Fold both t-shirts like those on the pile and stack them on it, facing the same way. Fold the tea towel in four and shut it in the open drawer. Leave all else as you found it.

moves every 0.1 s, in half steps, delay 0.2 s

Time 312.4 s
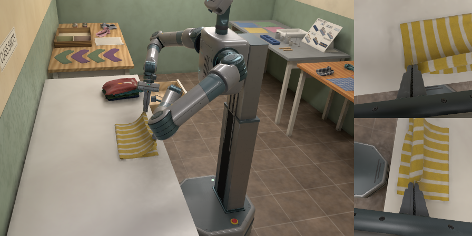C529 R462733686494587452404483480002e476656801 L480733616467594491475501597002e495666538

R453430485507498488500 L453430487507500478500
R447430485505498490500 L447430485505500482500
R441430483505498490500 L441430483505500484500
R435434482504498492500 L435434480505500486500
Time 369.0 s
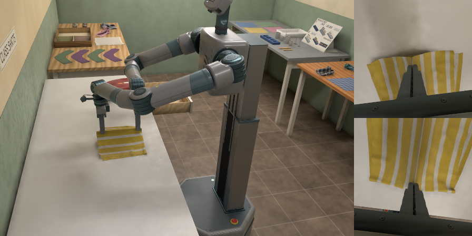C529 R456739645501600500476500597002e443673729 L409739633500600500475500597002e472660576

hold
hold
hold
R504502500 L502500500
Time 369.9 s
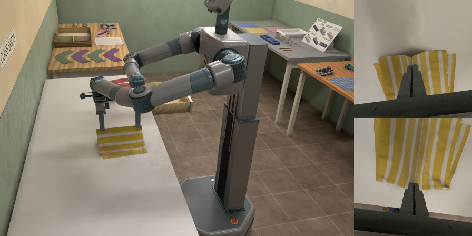C529 R456737645500600500476500597002e443671729 L410737633501600500475500597002e472659576

R502520500498500504509 L502518500500500500509
R502504500 L504502500500500500500
hold
hold
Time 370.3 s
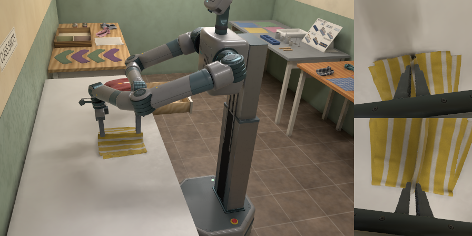C529 R456744645497600499475500597013e445675729 L409744633503600501475500597010e472663579

R502496500500500500510 L502496498500500500510
hold
R502492500500500500504 L502492500500500500504
R502472500 L502472500
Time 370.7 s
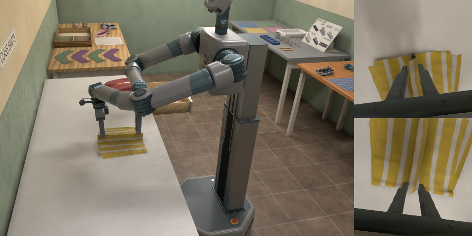C529 R456744645497600499475500597030e445675729 L409744633504600501475500597030e472663579

R502448498 L502446500e492470494
R502430498 L502428498e491458487
R502426500502498500500 L506426498500498500500
R501446510502486500500 L522446495500486502500
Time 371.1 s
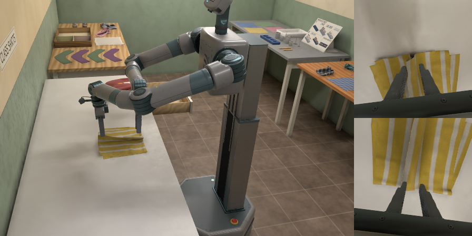C529 R456741645497600499475500597034e444673729 L409740633504600501475500597034e472661578

R497470520502472502503 L541472490500472502503
R496490528502462502500 L553492485502460502500
R496498532504456502500 L557500483502456502500
R496502532504454502500 L559500483502454502500
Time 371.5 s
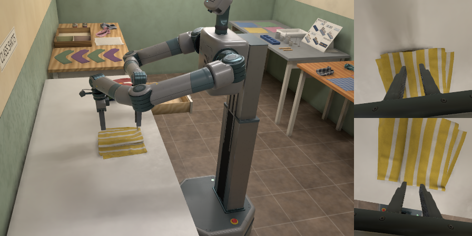C529 R456731646496600499469500595037e442668730 L412731632502600501469500595037e472656573

R496502532504454502500e496478530 L559500483500454502500
R496502532502456502500e498480530 L561502483500456502500
R494500532502456502500e498478530 L559502483500456502500
R494500532504456502500e498480530 L559500483502456502500
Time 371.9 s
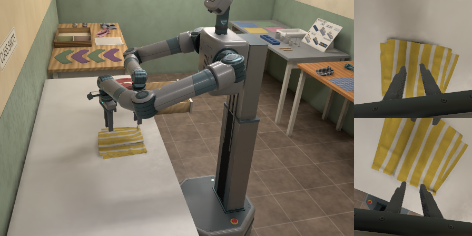C529 R455731652495600500445497584037e441665735 L421731630500600502446498584037e476659563

R496500532504454502500e498478530 L559500483502454502500
R496502532504454502500e500482530 L559500483502454502500
R496502532502456502500 L559502481500454502500
R494500530502456502500 L559502483500456504500
